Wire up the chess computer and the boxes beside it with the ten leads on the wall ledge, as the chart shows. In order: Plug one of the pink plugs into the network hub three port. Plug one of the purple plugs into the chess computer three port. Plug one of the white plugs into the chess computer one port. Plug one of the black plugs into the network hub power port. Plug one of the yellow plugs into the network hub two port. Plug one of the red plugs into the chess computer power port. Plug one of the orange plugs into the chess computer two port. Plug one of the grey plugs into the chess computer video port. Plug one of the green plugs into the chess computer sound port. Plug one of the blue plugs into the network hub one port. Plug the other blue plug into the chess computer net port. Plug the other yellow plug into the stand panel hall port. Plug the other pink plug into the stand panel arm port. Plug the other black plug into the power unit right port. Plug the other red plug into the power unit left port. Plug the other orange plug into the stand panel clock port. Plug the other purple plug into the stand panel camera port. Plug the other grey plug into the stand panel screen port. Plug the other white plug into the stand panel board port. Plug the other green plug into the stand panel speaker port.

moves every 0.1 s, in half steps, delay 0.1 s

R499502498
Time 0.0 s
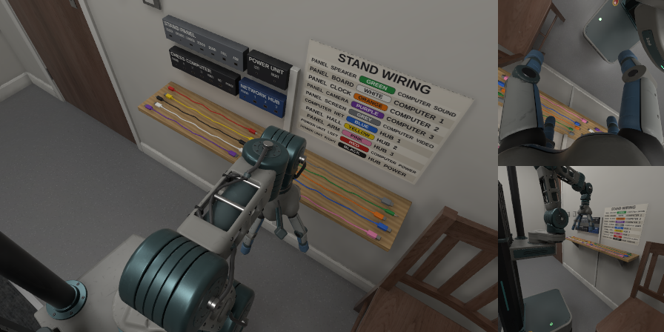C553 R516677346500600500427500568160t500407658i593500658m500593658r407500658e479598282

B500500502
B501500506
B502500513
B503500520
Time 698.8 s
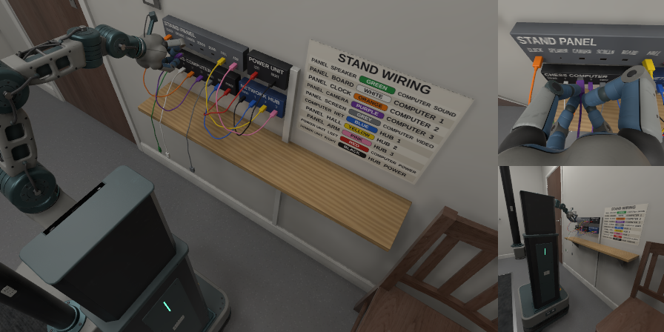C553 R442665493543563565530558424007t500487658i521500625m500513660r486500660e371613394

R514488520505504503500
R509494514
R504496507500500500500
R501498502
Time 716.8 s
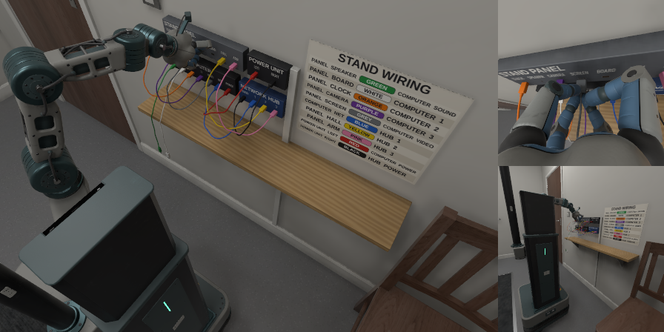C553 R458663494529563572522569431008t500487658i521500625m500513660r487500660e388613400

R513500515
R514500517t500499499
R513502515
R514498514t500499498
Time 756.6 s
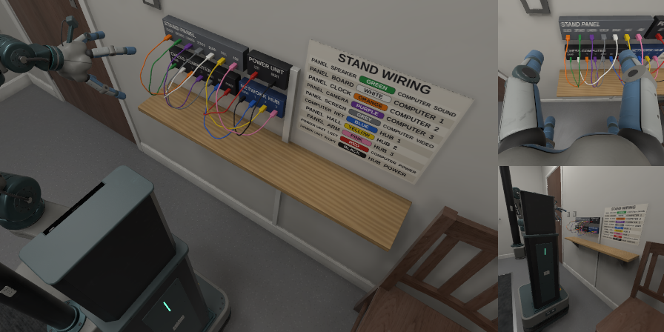C553 R402649458548559565532557424160t500407658i594500657m500594658r406500657e348611348

hold
hold
hold
hold
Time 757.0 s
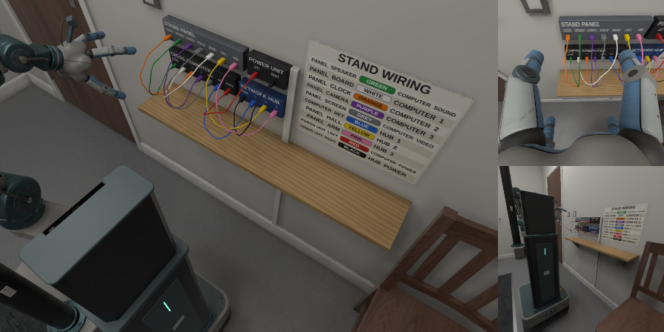C553 R402649458548559565532557424160t500407658i594500657m500594658r406500657e348611348

done
